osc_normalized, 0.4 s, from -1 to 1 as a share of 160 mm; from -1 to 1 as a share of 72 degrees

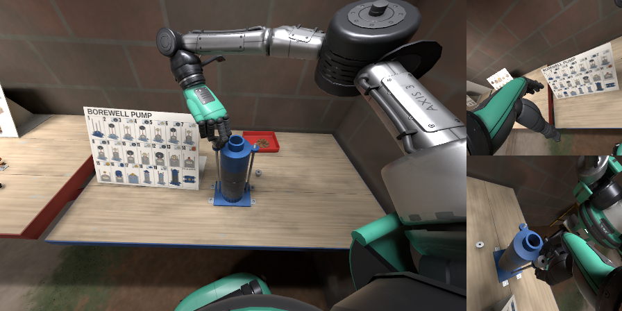R 451 -106 1032, -1 0 -100, -93 -36 1, 30, tips 15 24 124, 24 69 125, 6 69 126, -10 40 66, -21 39 59. L 425 247 1210, 0 0 -100, -100 0 0, 96, tips 15 12 123, 21 -106 124, 4 -106 125, -13 -107 122, -28 -104 102. Base. Head -20 40. Camera 128 -29 1308, 64 -26 -72, -34 -94 4

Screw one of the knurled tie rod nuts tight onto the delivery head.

[-0.003, 0.000, 0.000, 0.002, 0.000, -0.013, 0.60, 0.001, 0.030, 0.000, 0.000, -0.027, -0.001, 0.000, -0.037, 0.000, 0.000, 0.000, 0.000, 0.000, 0.000, 0.000, 0.000, 0.000, 0.000, 0.000, 0.000, 0.000, -1.00, 0.000, 0.000, 0.000, 0.000, 0.000, 0.000, 0.000, 0.000, 0.000, 0.000, 0.000, 0.000, 0.000, 0.000, 0.000, 0.000, 0.000, 0.000, 0.000, 0.000]
